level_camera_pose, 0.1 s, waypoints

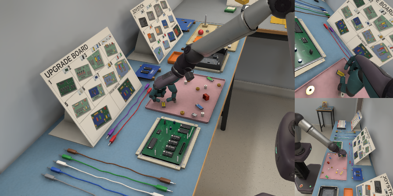R 47 675 933, 0 100 -1, -100 0 -1, 12, tips 17 28 106, 17 66 108, 6 43 74, -10 40 66, -21 39 60. Base. Camera 693, -2 57 82, 100 3 0
R512669483500600499400500499012t500500500i500500500m500500500r500500500l500500500 B500500500

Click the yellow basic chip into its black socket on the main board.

R512672483500600499400500498012i500499500
